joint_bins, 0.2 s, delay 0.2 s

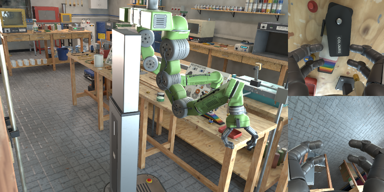R joints 72 -8 43 97 117 151 84, 216 -612 1020, 10 -30 -95, 76 -59 26, 50, tips 18 -33 132, 18 33 132, -18 33 132, -18 -33 132. L joints -23 14 32 52 42 -121 -89, 538 4 866, 0 -1 -100, 89 46 0, 50, tips 18 33 132, 18 -33 132, -18 -33 132, -18 33 132. Torso joints 778. Base. Camera -502 -1263 1574, 35 86 -37, 93 -36 5

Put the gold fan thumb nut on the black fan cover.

128 128 128 128 128 128 128 101 128 128 128 128 128 128 128 128 128 128 128 128 126 124 129 132 129 126 116 102 128 128 128 128 128 128 128 128 128 128 128 128 128 128 128 128
